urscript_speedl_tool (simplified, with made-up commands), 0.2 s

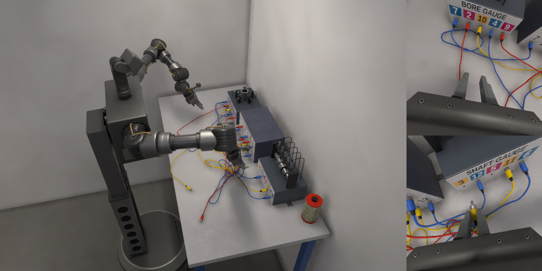R 161 1306 1180, 45 89 1, 3 -1 -100, 13. L -71 1289 1712, 53 84 13, 24 0 -97, 26. Base. Camera 1413, -3 67 74, 100 4 0

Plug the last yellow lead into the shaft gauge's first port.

right: speedl(in_tool([0.011, -0.022, 0.193, 0.21, 0.04, -0.45]), a=5)
right: rq_move(255)
left: speedl(in_tool([0.000, 0.000, 0.000, 0.00, 0.00, 0.00]), a=5)
left: rq_move(195)
set_base([0.000, 0.000, 0.00])
